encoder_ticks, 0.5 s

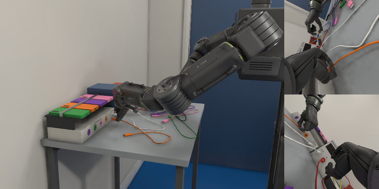R joints 68 53 -121 96 -66 -51 130, 566 -214 887, 76 11 -64, 53 47 71, 6, tips 14 26 90, 15 53 91, 5 37 62, -8 33 56, -18 33 50. L joints 49 15 -63 66 69 -43 -65, 596 -18 845, 42 -4 -91, 1 100 -4, 0, tips 14 -31 91, 16 -46 92, 6 -37 56, -8 -35 50, -18 -34 45. Torso joints 783. Base. Camera 176 1079 1255, 26 -93 -24, -96 -27 1
2823,2647,667,3137,1293,1464,3533,6,14,26,90,15,53,91,5,37,62,-8,33,56,-18,33,50,2600,2223,1332,2803,2830,1560,1308,0,14,-31,91,16,-46,92,6,-37,56,-8,-35,50,-18,-34,45,783,0,0,2048

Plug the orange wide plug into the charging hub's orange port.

2823,2647,667,3136,1292,1464,3534,6,15,25,90,15,53,91,5,37,63,-8,34,55,-18,33,50,2610,2202,1337,2755,2856,1559,1268,0,15,-34,89,17,-42,90,6,-37,55,-8,-35,50,-18,-34,46,783,0,0,2048
